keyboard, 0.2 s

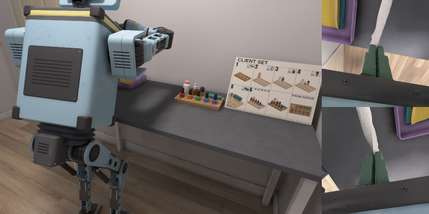R -276 314 1217, 0 100 0, 46 0 89, 2. L -465 311 1313, 0 100 0, -46 0 -89, 2. Base. Camera 1314, 0 45 89, 100 -1 0

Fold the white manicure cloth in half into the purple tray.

R> w1 x2 L> w1 x2
